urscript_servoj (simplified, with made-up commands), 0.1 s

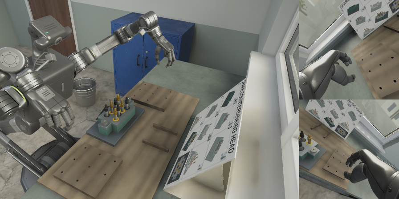R joints 154 59 -90 115 -83 96 -121, 455 -240 182, 1 0 -100, 100 -4 1, 21, tips 15 29 124, 24 65 125, 7 65 125, -10 40 66, -21 39 59. L joints 143 61 -92 92 91 -87 29, 563 345 165, 0 0 -100, -100 4 0, 37, tips 15 -21 124, 24 -72 125, 6 -73 125, -10 -40 66, -21 -39 60. Torso joints 107. Base. Camera 875 -550 633, -31 74 -60, 91 42 5
right: servoj([2.6839, 1.0256, -1.5632, 2.0118, -1.4481, 1.6802, -2.1205])
right: rq_move(199)
right: set_thumb([0.015, 0.029, 0.124])
right: set_index([0.024, 0.065, 0.125])
right: set_middle([0.007, 0.065, 0.125])
right: set_ring([-0.010, 0.040, 0.066])
right: set_little([-0.021, 0.039, 0.059])
left: servoj([2.5014, 1.0654, -1.6008, 1.6005, 1.5823, -1.5220, 0.5031])
left: rq_move(158)
left: set_thumb([0.015, -0.021, 0.124])
left: set_index([0.024, -0.072, 0.125])
left: set_middle([0.006, -0.073, 0.125])
left: set_ring([-0.010, -0.040, 0.066])
left: set_little([-0.021, -0.039, 0.060])
set_torso([0.107])
set_base([0.000, 0.000, 0.0000])

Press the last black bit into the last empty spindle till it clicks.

right: servoj([2.6911, 1.0928, -1.5592, 1.9913, -1.4428, 1.7025, -2.2055])
right: set_ring([-0.009, 0.040, 0.065])
left: servoj([2.5016, 1.0648, -1.6010, 1.5994, 1.5820, -1.5226, 0.5025])
left: rq_move(159)
left: set_thumb([0.016, -0.021, 0.124])
left: set_index([0.024, -0.072, 0.126])
left: set_middle([0.005, -0.072, 0.125])
left: set_ring([-0.010, -0.039, 0.066])
left: set_little([-0.021, -0.039, 0.059])
set_base([0.000, 0.000, -0.0002])
